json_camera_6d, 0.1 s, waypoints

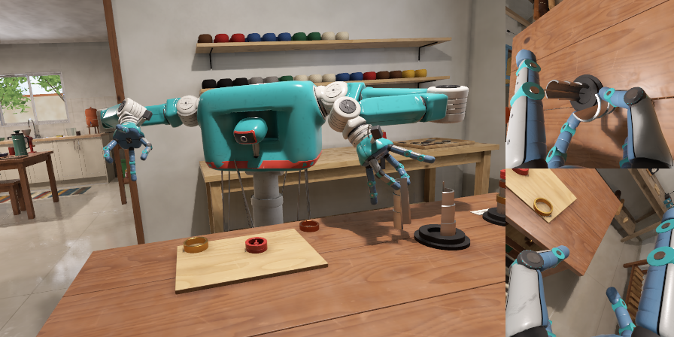R -342 -28 847, 20 71 -68, -98 9 -19, 69, tips 0 -42 123, 96 0 109, 0 41 123, -94 0 111. L 335 33 706, 50 79 -37, -74 16 -65, 34, tips 0 24 123, 83 0 119, 0 -23 123, -83 0 119. Base. Camera 319, -7 -98 -18
{"right": {"position": [-0.342, -0.028, 0.847], "rotation": [0.071, -0.700, -0.711, -0.978, 0.092, -0.188], "gripper": 0.069, "thumb": [0.000, -0.042, 0.123], "index": [0.096, 0.000, 0.109], "middle": [0.000, 0.041, 0.123], "ring": [-0.094, 0.000, 0.111]}, "left": {"position": [0.335, 0.033, 0.706], "rotation": [0.453, -0.597, -0.663, -0.742, 0.161, -0.651], "gripper": 0.034, "thumb": [0.000, 0.024, 0.123], "index": [0.083, 0.000, 0.119], "middle": [0.000, -0.023, 0.123], "ring": [-0.083, 0.000, 0.119]}, "base": [0.000, 0.000, 0.000]}

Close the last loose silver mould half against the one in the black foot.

{"right": {"position": [-0.342, -0.028, 0.846], "rotation": [0.072, -0.700, -0.710, -0.978, 0.091, -0.188], "gripper": 0.069, "thumb": [0.000, -0.041, 0.123], "index": [0.096, 0.000, 0.109], "middle": [0.000, 0.041, 0.123], "ring": [-0.097, 0.000, 0.108]}, "left": {"position": [0.380, 0.030, 0.715], "rotation": [0.541, -0.621, -0.566, -0.609, 0.175, -0.774], "gripper": 0.020, "thumb": [0.000, 0.011, 0.117], "index": [0.086, 0.000, 0.117], "middle": [0.000, -0.003, 0.114], "ring": [-0.086, 0.000, 0.117]}, "base": [0.000, 0.000, 0.000]}
